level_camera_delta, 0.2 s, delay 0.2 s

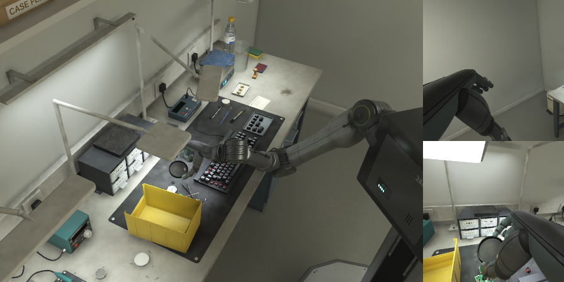R -72 1128 1076, -59 79 -16, -54 -24 80, 44, tips 19 13 148, 18 97 149, 7 53 74, -12 51 67, -26 49 61. L 450 735 327, -41 91 -7, 50 29 82, 114, tips 18 13 147, 25 -124 148, 5 -124 149, -15 -125 145, -33 -123 122. Camera 1289, 3 68 74, 100 -4 0

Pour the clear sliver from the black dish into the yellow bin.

R485467422533484505485t501515499i501486499m500500501r500500500l501500501 L500500499500500500500
